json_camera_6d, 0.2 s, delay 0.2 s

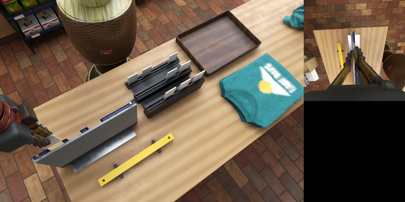R -279 99 498, -5 38 92, -54 -79 30, 3. Camera 1627, 6 -39 -92
{"arm": {"position": [-0.279, 0.099, 0.498], "rotation": [-0.841, 0.482, -0.246, -0.539, -0.789, 0.296], "gripper": 0.003}}

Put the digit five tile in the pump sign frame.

{"arm": {"position": [-0.282, 0.103, 0.497], "rotation": [-0.840, 0.480, -0.253, -0.539, -0.788, 0.298], "gripper": 0.000}}
